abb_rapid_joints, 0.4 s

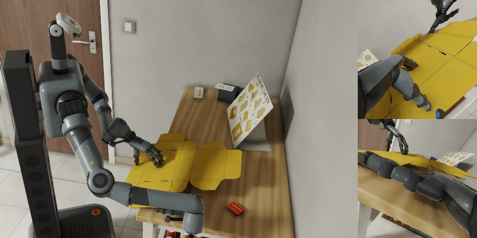R joints 9 55 4 63 109 -90 -82, 453 -476 748, -4 36 -93, 48 83 30, 96, tips 124 4 38, 32 134 106, 6 153 102, -22 144 97. L joints 29 25 -82 114 -17 -60 65, 384 -151 786, 24 -21 -95, -73 61 -32, 96, tips 17 13 122, 29 -106 123, 6 -107 125, -18 -107 121. Torso joints 603. Base. Camera 44 -1441 1870, 30 80 -53, 95 -32 6
T_ROB_R: MoveAbsJ [8.8,55.4,3.7,62.7,109.2,-90.4,-81.6], vmax, fine, tool0;
T_ROB_R: g_MoveTo 96.0;
T_ROB_R: Set_thumb [124.2,3.9,37.6];
T_ROB_R: Set_index [32.2,134.0,105.6];
T_ROB_R: Set_middle [5.6,152.5,101.6];
T_ROB_R: Set_ring [-21.9,144.4,96.5];
T_ROB_L: MoveAbsJ [29.2,25.2,-81.9,114.5,-16.8,-59.6,65.2], vmax, fine, tool0;
T_ROB_L: g_MoveTo 96.0;
T_ROB_L: Set_thumb [17.0,12.9,121.9];
T_ROB_L: Set_index [29.1,-106.1,123.4];
T_ROB_L: Set_middle [5.6,-107.2,124.6];
T_ROB_L: Set_ring [-18.0,-107.0,121.0];
Set_torso [602.5];
Set_base [0.0,0.0,0.0];

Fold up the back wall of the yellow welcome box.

T_ROB_R: MoveAbsJ [8.9,53.0,2.4,68.5,107.8,-86.4,-77.0], vmax, fine, tool0;
T_ROB_R: Set_thumb [124.2,0.5,32.1];
T_ROB_R: Set_index [32.7,133.9,105.7];
T_ROB_R: Set_ring [-22.1,144.3,96.7];
T_ROB_L: MoveAbsJ [30.1,24.8,-81.5,114.8,-14.1,-61.0,64.0], vmax, fine, tool0;
T_ROB_L: Set_thumb [16.8,12.6,122.0];
T_ROB_L: Set_index [29.1,-106.0,123.5];
T_ROB_L: Set_middle [5.6,-107.1,124.7];
Set_base [0.0,-0.1,0.0];
